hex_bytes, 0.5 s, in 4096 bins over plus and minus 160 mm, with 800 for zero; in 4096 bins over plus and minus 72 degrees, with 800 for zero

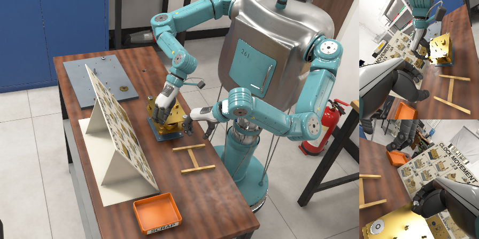R 51 922 982, -3 100 -4, -61 -5 -79, 9, tips 15 35 124, 24 60 125, 6 58 125. L 168 861 864, 0 100 0, 92 0 -39, 33, tips 16 -23 124, 21 -71 126, 4 -71 126. Base. Camera 1892, 8 68 73, 99 -12 0

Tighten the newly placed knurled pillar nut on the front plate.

8087FC7FF7F67E9A95FFF7E372D84381887782580386A828800800800800800800A5B800800800800800800800800800800800800
